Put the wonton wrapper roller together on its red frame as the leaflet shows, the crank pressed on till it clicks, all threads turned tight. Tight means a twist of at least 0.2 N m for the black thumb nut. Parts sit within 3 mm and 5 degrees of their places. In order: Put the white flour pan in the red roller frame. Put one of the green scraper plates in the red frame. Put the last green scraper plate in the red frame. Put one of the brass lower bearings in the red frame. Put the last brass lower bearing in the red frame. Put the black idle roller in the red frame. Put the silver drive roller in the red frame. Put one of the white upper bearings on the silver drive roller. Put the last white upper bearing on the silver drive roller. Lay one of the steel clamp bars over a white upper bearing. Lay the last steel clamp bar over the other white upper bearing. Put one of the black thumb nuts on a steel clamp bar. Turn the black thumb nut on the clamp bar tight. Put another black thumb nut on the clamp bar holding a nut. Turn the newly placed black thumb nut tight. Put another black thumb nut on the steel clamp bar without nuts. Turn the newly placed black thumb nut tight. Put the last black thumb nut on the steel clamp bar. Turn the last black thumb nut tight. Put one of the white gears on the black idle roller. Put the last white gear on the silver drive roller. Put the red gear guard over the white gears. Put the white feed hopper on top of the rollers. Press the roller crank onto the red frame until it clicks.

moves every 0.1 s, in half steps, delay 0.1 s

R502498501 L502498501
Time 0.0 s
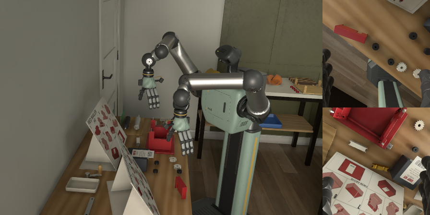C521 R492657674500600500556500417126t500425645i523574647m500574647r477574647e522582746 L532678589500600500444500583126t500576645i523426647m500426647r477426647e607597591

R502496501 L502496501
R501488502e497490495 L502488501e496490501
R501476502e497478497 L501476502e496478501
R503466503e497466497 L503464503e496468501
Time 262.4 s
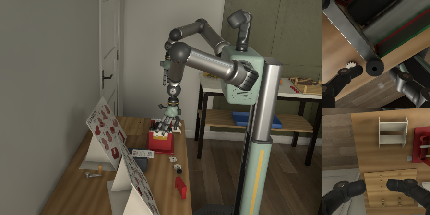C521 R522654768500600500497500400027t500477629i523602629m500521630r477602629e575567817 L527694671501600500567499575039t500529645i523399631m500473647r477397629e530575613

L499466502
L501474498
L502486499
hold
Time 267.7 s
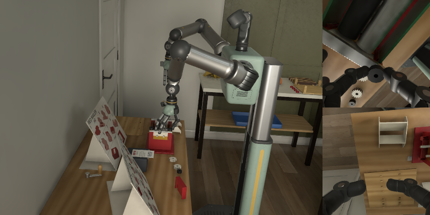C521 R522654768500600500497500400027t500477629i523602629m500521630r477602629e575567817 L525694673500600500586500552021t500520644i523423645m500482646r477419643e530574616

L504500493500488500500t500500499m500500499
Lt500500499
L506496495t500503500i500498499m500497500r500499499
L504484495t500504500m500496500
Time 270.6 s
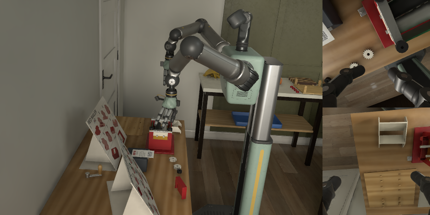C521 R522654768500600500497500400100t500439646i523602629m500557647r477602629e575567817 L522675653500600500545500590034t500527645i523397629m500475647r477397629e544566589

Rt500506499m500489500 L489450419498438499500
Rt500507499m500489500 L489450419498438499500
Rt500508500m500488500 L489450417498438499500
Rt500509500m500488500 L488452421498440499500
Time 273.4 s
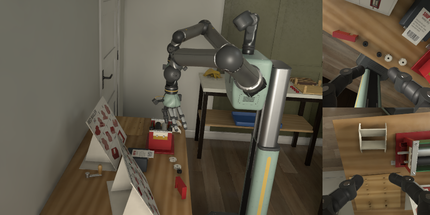C521 R527654740500600500497500400037t500471645i523602630m500526646r477601631e581567786 L522654591500600500453500588034t500527645i523397629m500475647r477397629e572566536

B486564500
B486563500
B487560500
B488556501
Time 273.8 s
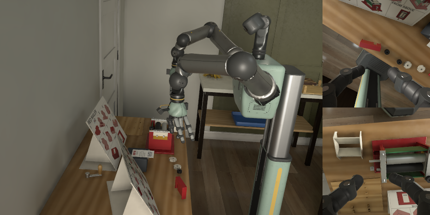C521 R533654709500600500497500400037t500471645i523602629m500526646r477601631e586567758 L527654559500600500453500588034t500527645i523397629m500475647r477397629e577565508

B489549501
B491541500
B493533500
B495522500
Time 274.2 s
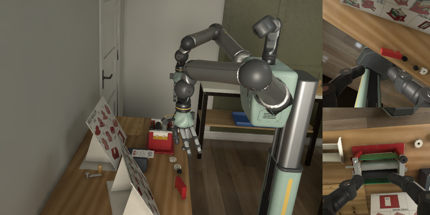C521 R536653690500600501497501400037t500471645i523602629m500526646r477601631e589567739 L531654541500600500453500588034t500527645i523397629m500475647r477397629e581565489

B497510500
hold
hold
hold
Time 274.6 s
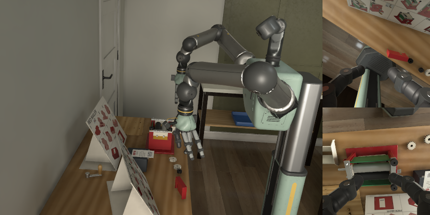C521 R537654687500600500497500400037t500471645i523602629m500526646r477601631e590567737 L532654538500600500453500588034t500527645i523397629m500475647r477397629e581565486

hold
hold
hold
hold
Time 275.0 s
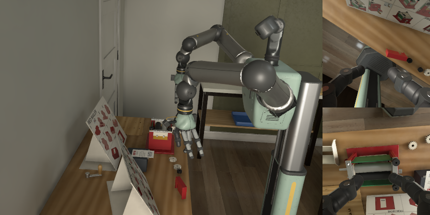C521 R537654687500600500497500400037t500471645i523602629m500526646r477601631e590567737 L532654538500600500453500588034t500527645i523397629m500475647r477397629e581565486

hold
R502502499500498500500
R503516478500484500500
R503534455500468500500
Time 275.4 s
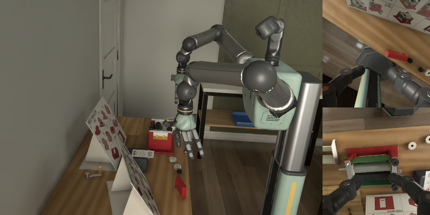C521 R537654686500600500499500400037t500471645i523602629m500526646r477601631e588567736 L532654538500600500453500588034t500527645i523397629m500475647r477397629e581565486

R503546436500454500500
R504554424500446500500
R505558420499444502500e436502449
R505560420498444501500e434506440
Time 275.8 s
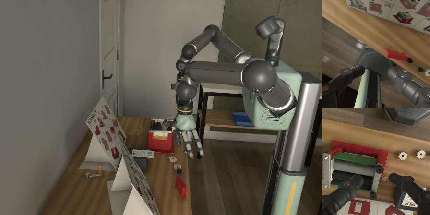C521 R537666672500600501534501406037t500471645i523602629m500526646r477601631e576568727 L532654538500600500453500588034t500527645i523397629m500475647r477397629e581565486

R504558424498444499500
R504560424498442499500
R505558422498444501500
R503558421499444502500
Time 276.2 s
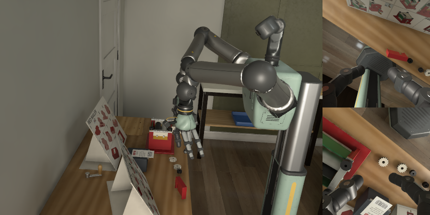C521 R538679654501600500571500430037t500471645i523602629m500526646r477601631e561572712 L532654538500600500453500588034t500527645i523397629m500475647r477397629e581565486

R504558424499444502500e445524419
R504560424498444499500e450528416
R505560422498442499500
R505558422499444502500
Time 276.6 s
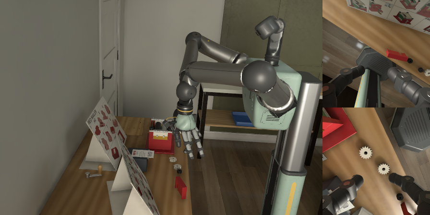C521 R538693637501600500594499466037t500471645i523602629m500526646r477601631e550578693 L532654538500600500453500588034t500527645i523397629m500475647r477397629e581565486

R504558424499444502500
R504560426498444499500
R502564432498444499500e481540417
R502566444498448501500
